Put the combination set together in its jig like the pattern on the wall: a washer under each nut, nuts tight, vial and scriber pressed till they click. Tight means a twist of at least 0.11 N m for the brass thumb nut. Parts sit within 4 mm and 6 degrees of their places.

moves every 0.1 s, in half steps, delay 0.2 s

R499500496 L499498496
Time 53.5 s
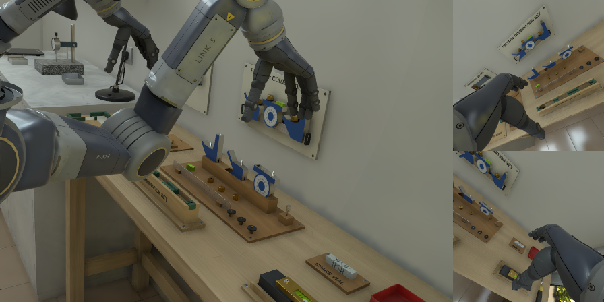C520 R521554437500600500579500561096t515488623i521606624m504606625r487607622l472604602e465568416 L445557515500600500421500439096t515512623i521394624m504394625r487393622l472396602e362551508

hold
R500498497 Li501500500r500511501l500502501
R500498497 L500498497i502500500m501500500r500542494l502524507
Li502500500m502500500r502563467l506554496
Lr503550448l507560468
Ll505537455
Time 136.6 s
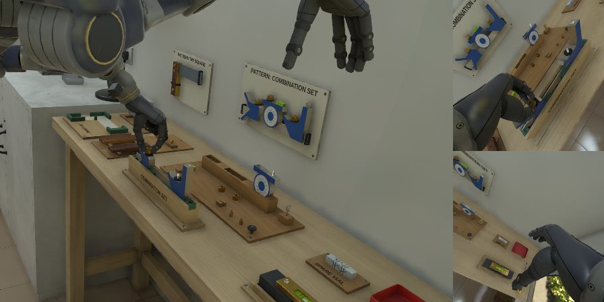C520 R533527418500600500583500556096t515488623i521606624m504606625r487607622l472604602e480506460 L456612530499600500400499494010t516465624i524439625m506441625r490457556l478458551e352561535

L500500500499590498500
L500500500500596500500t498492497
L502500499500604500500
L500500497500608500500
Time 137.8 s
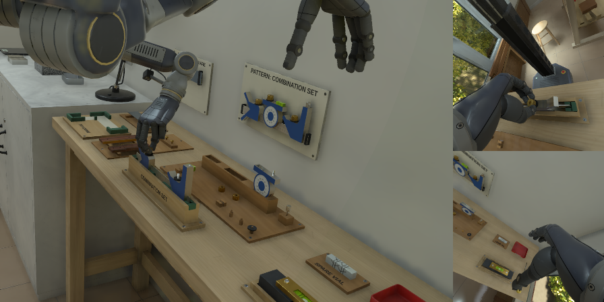C520 R533527418500600500583500556096t515488623i521606624m504606625r487607622l472604602e480505460 L456612531500600500557500582010t516465624i524440625m506441625r490457556l478458551e401544553

L499500498500532500500t498491497i499505498m500502499
hold
hold
L499500498500494500500t498492498
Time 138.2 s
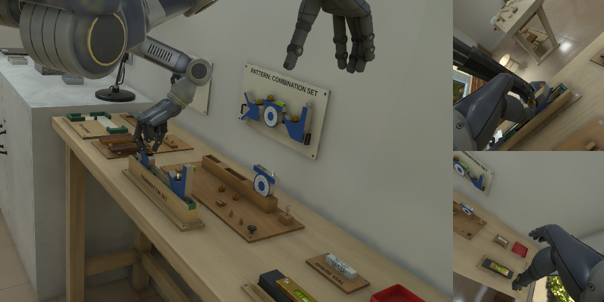C520 R533527418500600500583500556096t515488623i521606624m504606625r487607622l472604602e480506460 L457612531500600500591500541010t516465624i524440625m506441625r490457556l478458551e412538551

L499500498500484500500t500497499i500502500m500501500
L499500498500446500500t501500500i500499500m500499500
L499500498500408500500t501501500i500498500m500498500e441522510
L496500498499388498500t501501500
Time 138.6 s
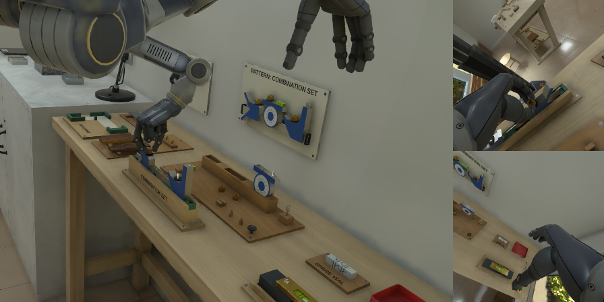C520 R533527418500600500583500556096t515488623i521606624m504606625r487607622l472604602e480505460 L457612531500600500589500546010t515465624i524440625m506440625r490457556l478458551e412538552

L494500499500386500500i500499500e404526507
L496498498500386500500
L497498497500386500500i500501500e389522491
L497498497499384498500
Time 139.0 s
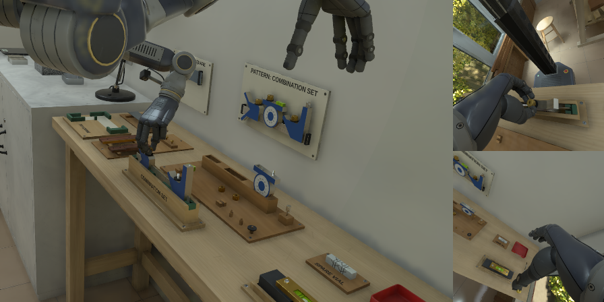C520 R533527418500600500583500556096t515488623i521606624m504606625r487607622l472604602e480506460 L456612531500600500532500595014t515467624i524438625m506438625r490457556l478458551e395544554

L499500498499386498500e389516472
L499500498500390500500
L497498497500394500500e417492472
L499498496500404500500e430504469
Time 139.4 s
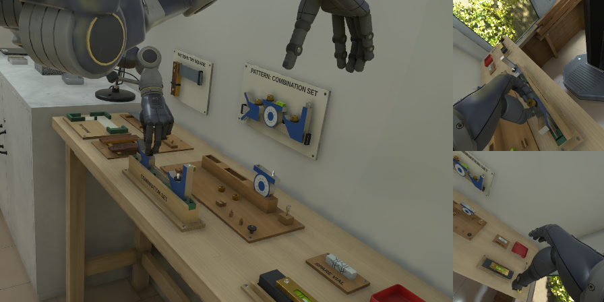C520 R532527418500600500583500556096t515488623i521606624m504606625r487607622l472604602e480505460 L456612531500600500449500586014t516467624i524438625m506438625r490457556l478458551e371548550

L499498496500412500500e447538458
L501500494500416500500e463554455
L499500496500416500500
L500498497502416499500
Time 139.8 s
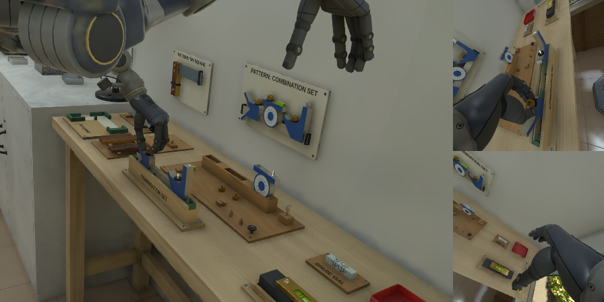C520 R532527418500600500583500556096t515488623i521606624m504606625r487607622l472604602e480506460 L456612531499600500405499530014t516467624i524439625m506438625r490457556l478458551e355551542

L502498499502412499500
L500498500501400502500
L498500501501406502500
L499500498503444500500
